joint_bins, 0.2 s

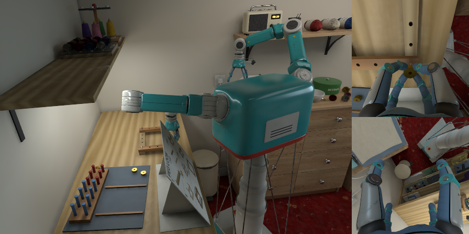R joints 136 57 -122 103 -47 71 140, 430 -198 309, 0 0 -100, 0 100 0, 126, tips 0 -73 123, 72 0 123, 0 72 123, -72 0 123. L joints 71 85 -89 134 -101 67 1, 317 329 71, 0 0 -100, 43 -90 0, 20, tips 0 16 122, 17 0 122, 0 -17 122, -17 0 122. Torso joints 438. Base. Camera -775 791 792, 82 -37 -44, -43 -90 -5

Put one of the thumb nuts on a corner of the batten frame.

128 128 128 128 128 128 128 255 128 128 128 128 128 128 128 128 128 128 128 128 128 128 128 129 128 128 129 11 128 128 128 128 128 128 128 128 128 128 128 128 128 128 128 128
